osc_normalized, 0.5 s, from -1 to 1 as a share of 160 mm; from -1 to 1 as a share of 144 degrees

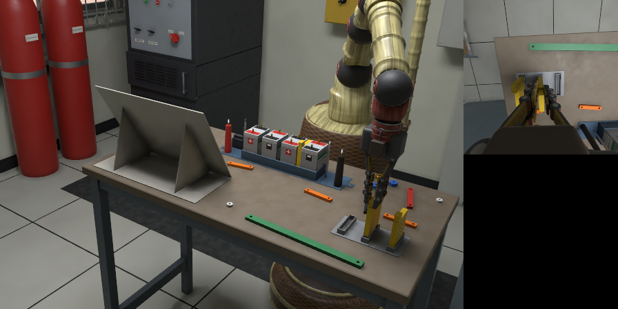R 726 247 130, 1 -1 -100, -11 -99 1, 12. Base. Camera 1799 413 713, -80 -42 -42, -47 88 2

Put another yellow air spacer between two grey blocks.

[-0.247, -0.449, 0.337, 0.000, 0.000, 0.000, 1.00, 0.000, 0.000, 0.000]
